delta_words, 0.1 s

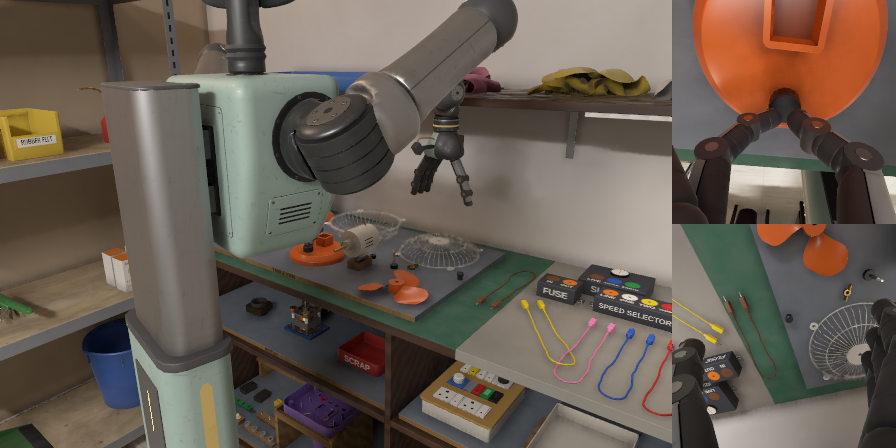R 248 322 1193, 0 100 0, -59 0 80, 126, tips 0 -75 145, 23 74 147, 0 74 147, -23 74 147. L -94 510 1407, -1 100 0, 78 0 -63, 3, tips 0 12 145, 23 -102 130, 0 -9 147, -23 -102 130. Base. Camera 1369, -1 31 95, 100 2 0

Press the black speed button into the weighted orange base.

R right 0 tipaway 0 L down 5 open 1t500500500i500499499m500500500r500499499
